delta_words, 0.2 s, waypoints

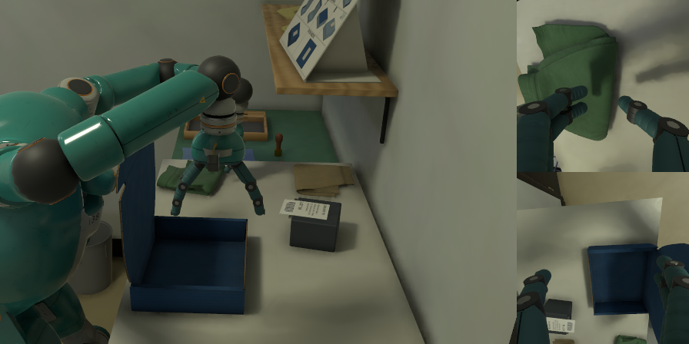R -54 503 907, 0 100 0, -100 0 0, 126, tips 0 -75 146, 12 74 147, -12 74 147. L -90 710 1526, -24 97 3, 96 24 -17, 38, tips 0 28 146, 12 -27 147, -12 -27 147. Base. Camera 765, 2 43 90, 100 -4 0

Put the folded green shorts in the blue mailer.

R right 0 tipaway 0 L tipaway 0 open 1t500500500i500500500m500500500 B500500500
